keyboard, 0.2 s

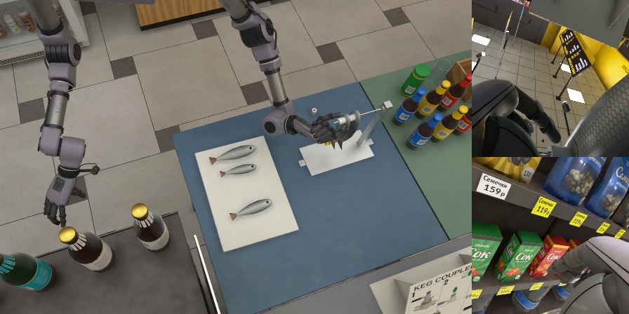R -504 1295 407, -2 98 -21, -43 -20 -88, 96, tips 15 -12 123, 26 105 124, 5 106 125, -16 106 122, -40 102 103. L 358 1073 631, 80 -54 25, -19 16 97, 17, tips 15 -24 124, 22 -68 125, 5 -44 66, -12 -42 59, -27 -39 53. Base. Camera 1340, 3 91 42, 100 -3 0

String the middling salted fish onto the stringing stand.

L> z5 middle 0 0 2 ring 0 0 3 little 0 1 3
